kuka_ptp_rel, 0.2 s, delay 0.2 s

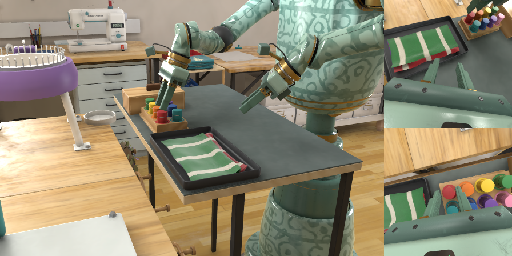R joints 56 -1 -52 69 57 -107 82, 578 -6 87, 38 0 -92, 0 -100 0, 35. L joints 87 68 -117 135 32 -47 -103, 408 192 123, 58 -40 -71, -57 -82 -1, 39. Torso joints 413. Base. Camera 884 1049 427, -33 -87 -35, -94 35 1

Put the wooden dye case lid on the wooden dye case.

R: PTP_REL {A1 -0.02, A2 0.01, A3 0.00, A4 0.06, A5 0.01, A6 -0.05, A7 0.04}
